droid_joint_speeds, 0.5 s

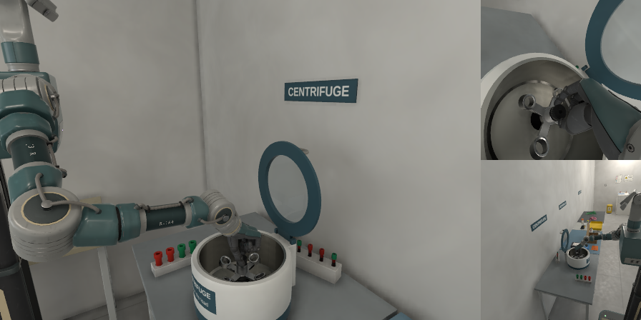R joints 6 55 -16 88 67 -47 -20, 509 -368 146, 0 -1 -100, 93 37 0, 6, tips 1 33 123, 25 63 125, 7 45 69, -10 41 63, -22 40 56. Torso joints 875. Base. Camera 189 -966 605, 46 85 -25, 88 -48 -3

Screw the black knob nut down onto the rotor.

[-0.01, 0.01, 0.00, 0.02, -0.01, 0.00, 0.02, 1.00, 0.001, -0.006, 0.001, -0.008, 0.009, 0.003, 0.000, 0.000, 0.000, 0.000, 0.000, 0.000, 0.000, 0.000, 0.000, 0.000, 0.000, 0.000, -0.002]
